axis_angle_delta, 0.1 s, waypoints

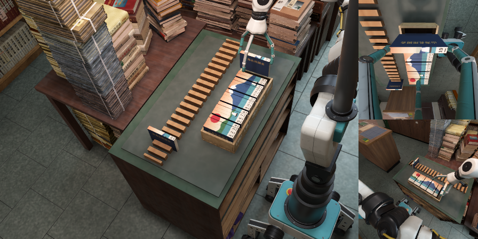R 433 -293 234, 0 31 -95, -87 48 15, 154, tips 0 -87 200, 76 45 200, -64 38 203. Base. Camera -18 717 1397, 40 -42 -81, -84 -52 -15

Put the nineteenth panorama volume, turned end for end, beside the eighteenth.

position: -0.1 0.1 -0.2; rotation: 0.57 -0.68 0.46 0.3; gripper: 13.8; thumb: -0.1 0.9 0.2; index: -1.0 -1.1 0.3; middle: 0.0 0.0 0.0
base: 0.0 -0.1 0.0
